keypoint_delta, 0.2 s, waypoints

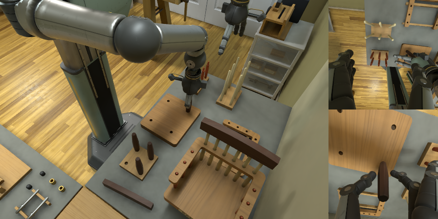R 106 725 608, 0 100 1, 27 -1 96, 32, tips 0 -25 144, 23 99 132, 0 24 147, -23 102 129. L 250 506 729, 0 100 0, -54 0 -84, 126, tips 0 76 145, 23 -74 147, 0 -74 147, -23 -74 147. Base. Camera 823, 0 79 61, 100 0 0

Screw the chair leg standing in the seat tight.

R500500501524500493476501504t500500500i500504496m500500500r500499500 L500501500 B500500500
